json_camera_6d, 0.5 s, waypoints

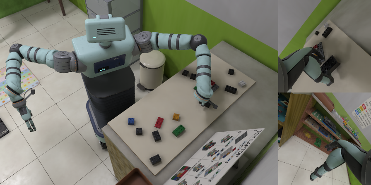R -577 161 1216, 0 60 80, 41 73 -55, 81, tips 13 -10 103, 18 89 104, 3 90 105. L 373 50 1265, 0 60 80, -56 67 -49, 26, tips 13 -13 90, 13 -66 91, 5 -36 62. Base. Camera 1892, 0 -60 -80
{"right": {"position": [-0.577, 0.161, 1.216], "rotation": [0.914, -0.326, 0.241, 0.405, 0.732, -0.548], "gripper": 0.081, "thumb": [0.013, -0.010, 0.103], "index": [0.018, 0.089, 0.104], "middle": [0.003, 0.090, 0.105]}, "left": {"position": [0.373, 0.050, 1.265], "rotation": [0.831, 0.446, -0.332, -0.556, 0.668, -0.494], "gripper": 0.026, "thumb": [0.013, -0.013, 0.090], "index": [0.013, -0.066, 0.091], "middle": [0.005, -0.036, 0.062]}, "base": [0.000, 0.000, 0.000]}

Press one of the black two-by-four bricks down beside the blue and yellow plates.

{"right": {"position": [-0.577, 0.161, 1.216], "rotation": [0.914, -0.326, 0.240, 0.405, 0.732, -0.547], "gripper": 0.081, "thumb": [0.013, -0.010, 0.103], "index": [0.018, 0.089, 0.104], "middle": [0.003, 0.090, 0.105]}, "left": {"position": [0.373, 0.057, 1.276], "rotation": [0.831, 0.447, -0.331, -0.556, 0.668, -0.494], "gripper": 0.023, "thumb": [0.013, -0.015, 0.090], "index": [0.013, -0.064, 0.091], "middle": [0.005, -0.037, 0.061]}, "base": [0.000, 0.000, 0.000]}
